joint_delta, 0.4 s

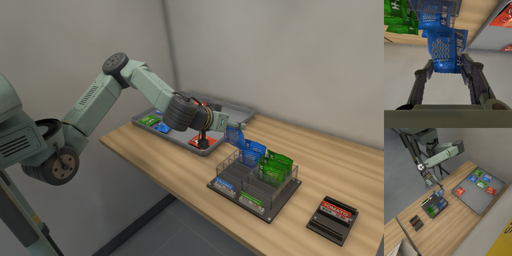R joints -18 114 83 123 120 98 71, 690 -284 1019, 83 1 -56, -5 100 -6, 57. Torso joints 618. Base. Camera 157 -702 1438, 56 64 -53, 70 -71 -12

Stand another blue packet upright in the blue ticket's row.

R583496611489602507465499 T499
